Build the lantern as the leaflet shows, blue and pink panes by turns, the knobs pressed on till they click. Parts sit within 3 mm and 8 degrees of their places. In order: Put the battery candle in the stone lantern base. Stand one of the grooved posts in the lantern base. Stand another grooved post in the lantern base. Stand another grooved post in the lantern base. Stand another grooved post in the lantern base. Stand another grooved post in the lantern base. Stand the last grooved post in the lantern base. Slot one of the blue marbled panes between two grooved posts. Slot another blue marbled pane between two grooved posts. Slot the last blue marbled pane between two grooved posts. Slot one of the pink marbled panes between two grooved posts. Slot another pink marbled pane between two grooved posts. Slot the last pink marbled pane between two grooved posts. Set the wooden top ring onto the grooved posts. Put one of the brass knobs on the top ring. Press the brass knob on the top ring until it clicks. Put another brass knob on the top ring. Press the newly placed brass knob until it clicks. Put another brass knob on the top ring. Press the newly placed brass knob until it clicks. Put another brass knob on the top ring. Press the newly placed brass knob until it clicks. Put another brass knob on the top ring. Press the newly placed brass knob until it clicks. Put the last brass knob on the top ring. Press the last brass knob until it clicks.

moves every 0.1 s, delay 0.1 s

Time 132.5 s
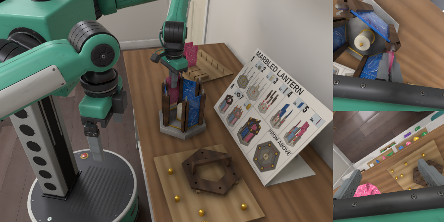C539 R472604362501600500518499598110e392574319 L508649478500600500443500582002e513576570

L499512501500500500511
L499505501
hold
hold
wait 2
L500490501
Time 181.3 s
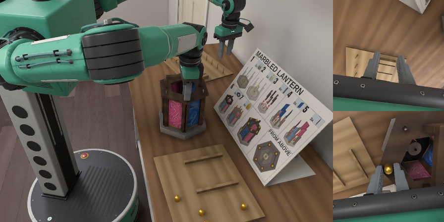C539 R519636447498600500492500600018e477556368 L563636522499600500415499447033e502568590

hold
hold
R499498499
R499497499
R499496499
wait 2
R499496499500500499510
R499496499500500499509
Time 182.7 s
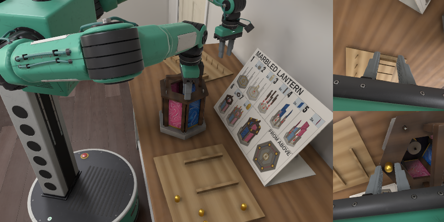C539 R520633447499600500492500600024e476555367 L563636522499600500415499447033e502568590

R497471484e487488489
R495476470500500500505e481491479
R494489457e477501469
R493502448e474509464
R494509446e473513464
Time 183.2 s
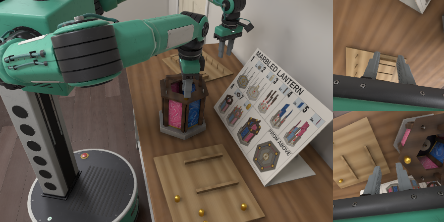C539 R518625432499600500491500600029e468552358 L563636522499600500415499447033e502567590

R494514448e474515467
R493519450e475517470
R493524453e476519473
R494528455e478520476
R495532457e480520479
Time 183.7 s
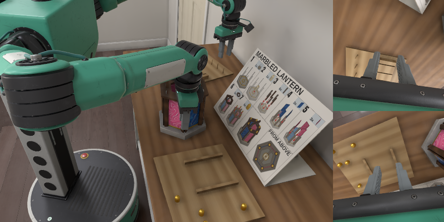C539 R515635405499600500491500600029e453559341 L563636522499600500415499447033e502568590

R495534460500500499500e482520482
R495537463e484521484
R495539464e487521487
R495540467e490521490
R495538469e490519491
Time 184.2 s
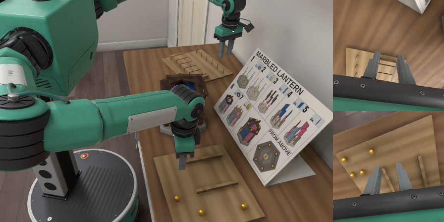C539 R513657383500600500491500600029e442572330 L563636522499600500415499447033e502568590

R496531474e495515495
R497522482
R499512490
hold
R499500500
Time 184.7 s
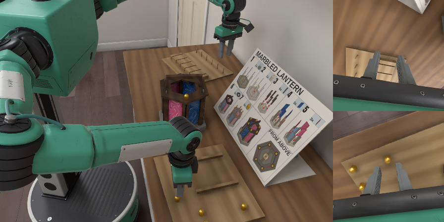C539 R513668374500600500491500600029e439577328 L563636522499600500415499447033e502568590

hold
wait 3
R499498501
hold
hold
hold
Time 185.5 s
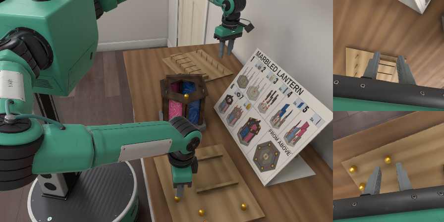C539 R513667374500600500491500600029e439577328 L563636522499600500415499447033e502568590

R499507500
R498514499
R497521499
R498523500
R499519500e505516501
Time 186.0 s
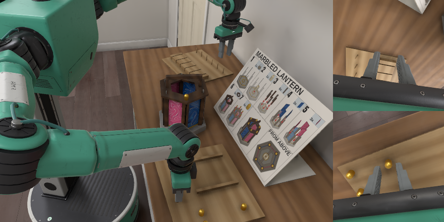C539 R512674374500600500491500600029e440580328 L563636522499600500415499447033e502568590

R499512501e501515499
R499505501
hold
R499499500
R499499500500500500471
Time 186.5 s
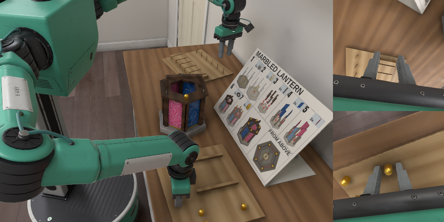C539 R512679374500600500491500600029e441584328 L563636522499600500415499448033e502568590

hold
hold
R499499501
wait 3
R499489500
R499479503
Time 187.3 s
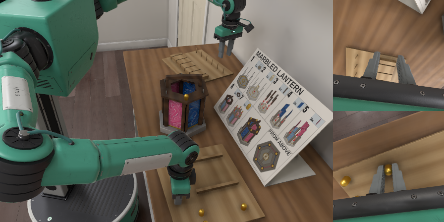C539 R512679374500600500491500600015e441584327 L563636522499600500415499447033e502568590

R497468514
R495462525
R493458535e508481506
R493459539e513481509
R492459540e514482510
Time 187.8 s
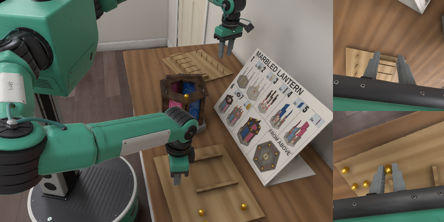C539 R510661385501600500492500600015e442576329 L563636522499600500415499447033e502568590

R492459540e515480512
R492459540e516478514
R493459541
R493461543
R494464544
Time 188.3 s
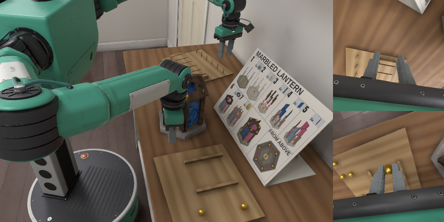C539 R506639407500600500491500600015e450565336 L563636522499600500415499447033e502568590

R497467546e525477526
R499470549e528477531
R502474552e530480535
R503478553e531484538
R505484553e531486541
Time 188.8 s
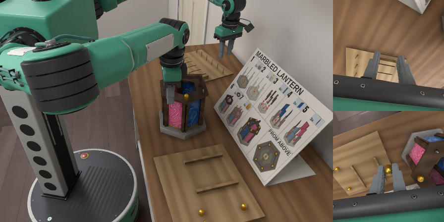C539 R506624433500600500491500600015e464553353 L563636522499600500415499447033e502568590

R507488555e531489544
R510493555e531494547
R512498555e529497549
R513502555
R513504554
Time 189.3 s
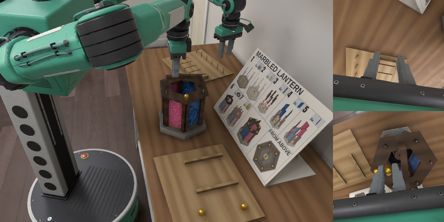C539 R511620462499600500491500600015e480549379 L563636522499600500415499447033e502568590

R513508551
R511512544e518508543
R507515528
R503516511
R500511501
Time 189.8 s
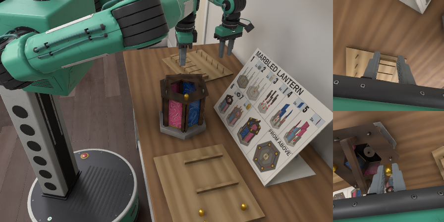C539 R516625484499600500491500600015e487552397 L563636522499600500415499447033e502567590

R499504498
hold
hold
hold
hold
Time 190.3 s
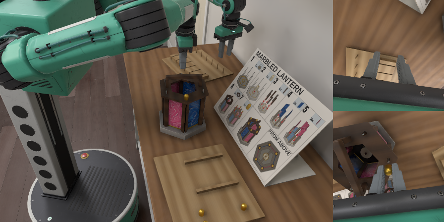C539 R517628484500600500491500600015e488554397 L563636522499600500415499447033e502567590

hold
R499499498
hold
R498499498
hold
hold
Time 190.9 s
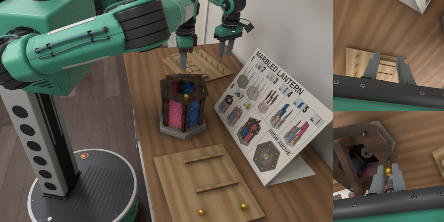C539 R516628484500600500491500600015e488554397 L563636522499600500415499447033e502567590

R499505500
R498510500
R498513499
R498513499
R498511499
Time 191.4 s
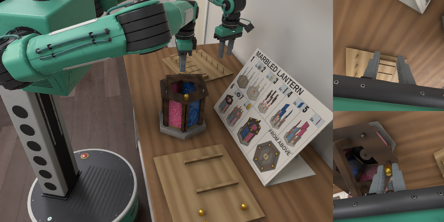C539 R516633484499600500491500600015e489557397 L563636522499600500415499447033e502567590

R498508499
R499506499
R499506499500500500510
R499504499500500500506
R499500499
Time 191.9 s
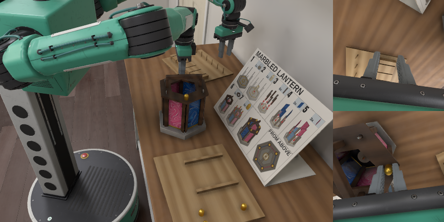C539 R516637484499600500491500600025e490559397 L563636522499600500415499447033e502567590

R499494499
R498489500
R498486500
R499488499
R499492499
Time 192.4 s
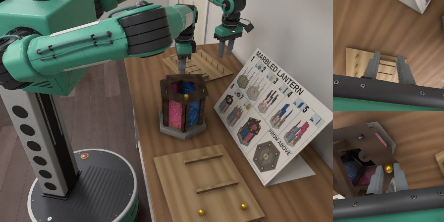C539 R516633484500600500491500600021e489557397 L563636522499600500415499447033e502567590

R499497499
hold
R499500499500500500488
hold
hold
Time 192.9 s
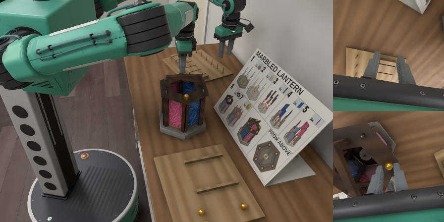C539 R516632484499600500491500600011e489556397 L563636522499600500415499447033e502567590

hold
hold
R498503500
R498508499
R499510499e502505502
R499512499e502504503
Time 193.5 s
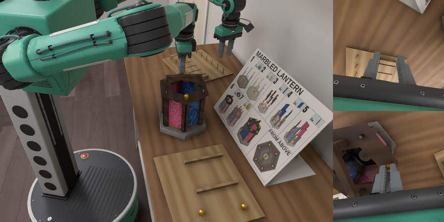C539 R516633484500600501491499600008e489557397 L563636522499600500415499447033e502567590

R499512499e502505502
R499512499500500500513e502506501
Re503508501
hold
R499499499
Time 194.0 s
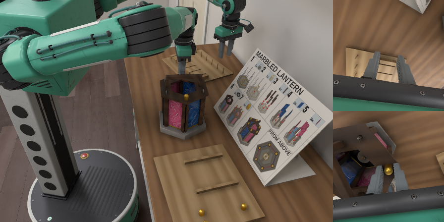C539 R516637484500600500491500600021e489558398 L563637522498600500415499447033e502568590

hold
hold
hold
R500499499500500500479
hold
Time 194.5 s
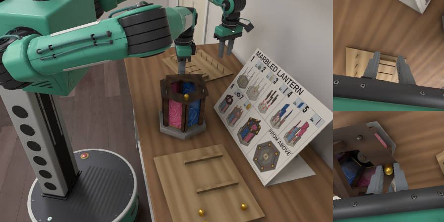C539 R516637484500600501491499600021e489558397 L563636522499600500415499447033e502567590

hold
R498499499
R498498499
R498497499
R498496499
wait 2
R498496499500500500510
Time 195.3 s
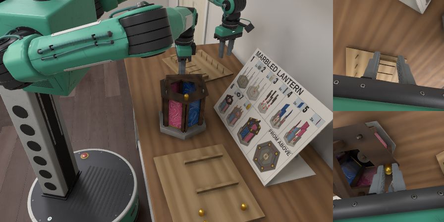C539 R516637484500600500491500600015e489558397 L563636522499600500415499447033e502567590

hold
hold
hold
R500495499
R499486499
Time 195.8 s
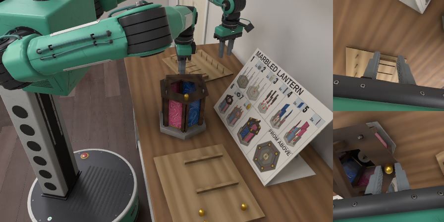C539 R516635484500600500491500600025e489557397 L563636522499600500415499447033e502567590

R498473497500503500500
R497461492500507500500
R495463479500510500504
R490475462500512500500e482484467
R489491450500512500500e480490458
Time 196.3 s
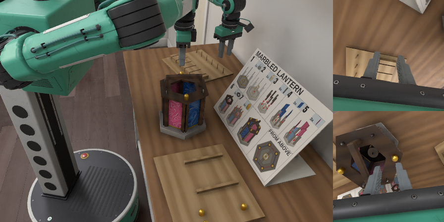C539 R514620476500600500505500600029e483549388 L563636522499600500415499447033e502568590

R490500445500512500500e479497454
R492506445500512500500e479503455
R494510445499512501500e479507457
R497512446499512501500e479510459
R499515447500512500500e479512462
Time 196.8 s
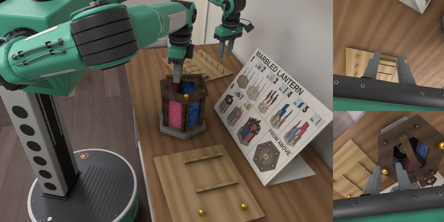C539 R512623447500600500527500596029e471550364 L563636522499600500415499447033e502568590

R501518447500512500500e479514464
R504520448500512500500e479515467
R506522450500512500500
R508523452499511500500
R509525452499511500500
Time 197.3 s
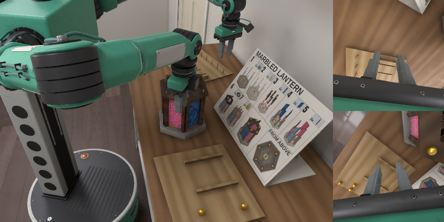C539 R514633422500600501545499589029e462556350 L563636522499600500415499447033e502568590

R510526453500511500500e485517480
R510526453500512500500e486516483
R510526454499512500500e489516486
R511526454499511500500e490517487
R511526454500511499500e490516488
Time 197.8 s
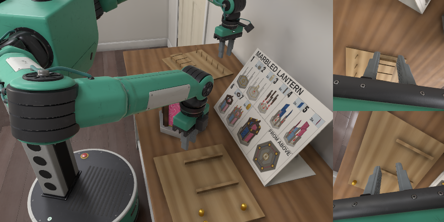C539 R521649395499600501564500577029e452566337 L563636522499600500415499447033e502568590

R511527453500511499500
R511526453499511500500
R511525455499511500500
R510524458500511499500
R508520464500509499500
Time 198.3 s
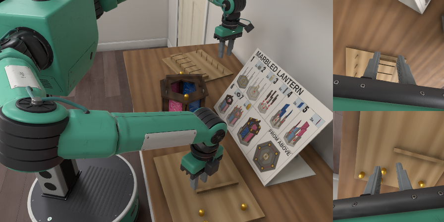C539 R528663370500600501579500562029e448575332 L563636522499600500415499447033e502567590

R505514474499506500500
R503507485499504500500
R501502495
Re503499502
hold
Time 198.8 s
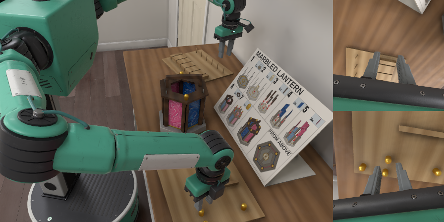C539 R529667363500600501583500557029e448578332 L563636522499600500415499447033e502567590

hold
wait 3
R499498502
hold
hold
hold
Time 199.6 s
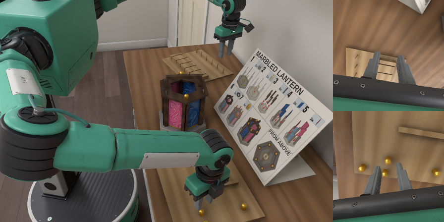C539 R529667363500600500582500557029e448577332 L563636522499600500415499447033e502567590

R499507500
R499515500
R499521500
R499522500
R499518500
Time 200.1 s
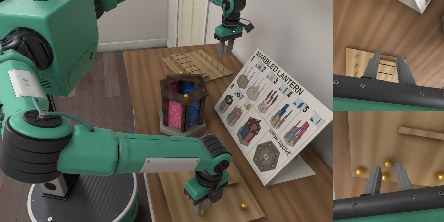C539 R529674363500600500582500557029e450581333 L563636522499600500415499447033e502567590

R498512500
hold
R499501501
hold
R499499501500500500471
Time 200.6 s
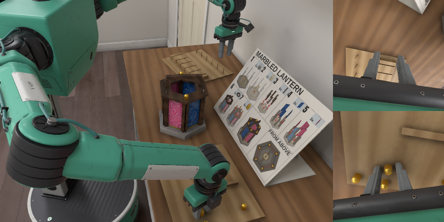C539 R529679363500600500582500557029e450583333 L563636522499600500415499447033e502567590

hold
hold
hold
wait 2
R499490500e502494502
R499481502
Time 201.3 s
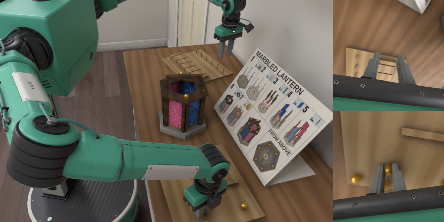C539 R529679363500600500582500557015e450582333 L563636522499600500415499447033e502568590

R497471512
R493465523
R491461532
R490462537
R490463539e505480507
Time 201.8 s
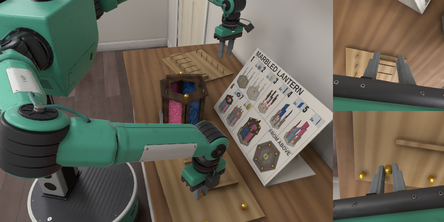C539 R527662373500600500582500557015e448573333 L563636522499600500415499447033e502568590

R490463539e507480509
R489463539e507480510
R489463539e508481511
R490464540e509481512
R489466541e511482514
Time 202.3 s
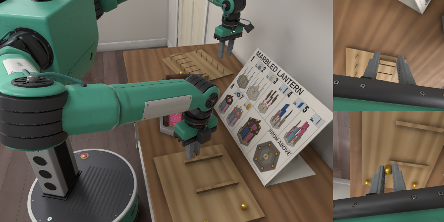C539 R522645392500600500582500557015e450564337 L563636522499600500415499447033e502568590

R489468543e513482516
R488470544e514482518
R487474546e516482521
R488477547e517483523
R487480548e519483526
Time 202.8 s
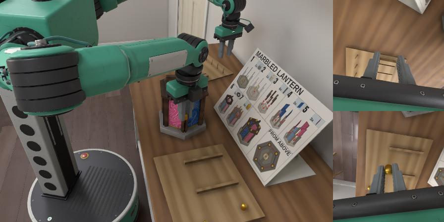C539 R516629415500600500582500557015e456554345 L563636522499600500415499447033e502568590

R487483549
R487486550
R486490550
R486492551e520487536
R486495552500500499500
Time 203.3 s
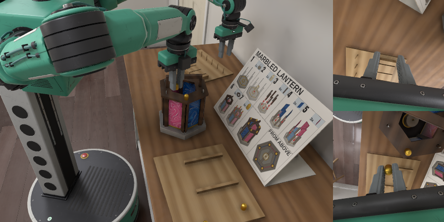C539 R508621444499600500582500557015e468544365 L563636522499600500415499447033e502568590

R486497552
R486500551
R488508545501500500500e519498538
R489515536
R493518522
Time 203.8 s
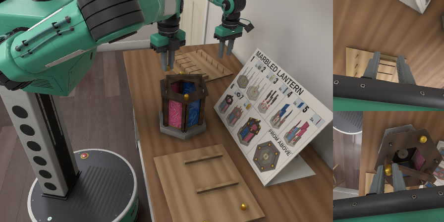C539 R502622470500600500582500557015e478541385 L563636522499600500415499448033e502567590

R496517508
R498510500
R499503498
hold
R499499500
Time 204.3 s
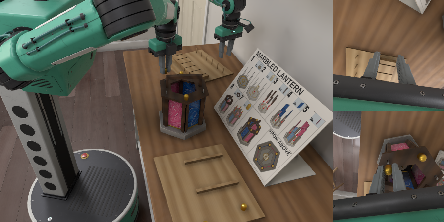C539 R501628474500600501582500557015e480543388 L563636522499600500415499448033e502567590

hold
hold
R499499498
R498499497
hold
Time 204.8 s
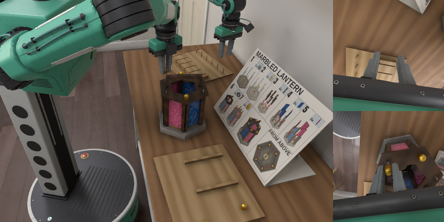C539 R501628474500600500582500557015e480543388 L563636522499600500415499447033e502568590

hold
hold
R499505499
R499511499
R499513499
R499512499
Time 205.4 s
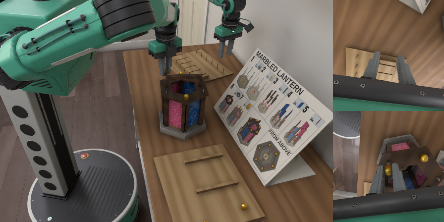C539 R501631474500600500582500557015e481545388 L563636522499600500415499447033e502568590

R499510499
R499508499
R498507500
R498506500500500500510
R499504499500500500506
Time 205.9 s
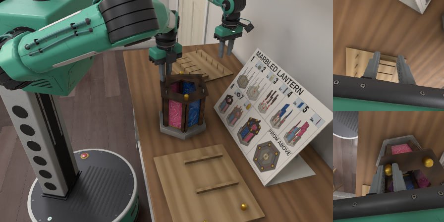C539 R501636474500600500582500557015e482547388 L563636522499600500415499447033e502568590

Re500500501
R499499499
hold
R499494499
R499489499
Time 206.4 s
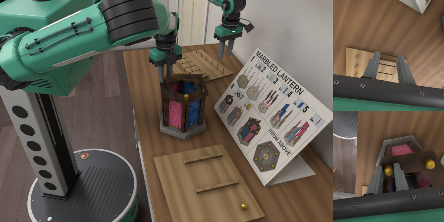C539 R501637474500600500582500557021e482547389 L563636522499600500415499447033e502568590

R499487499
R498488500
R499492500
hold
R499499499
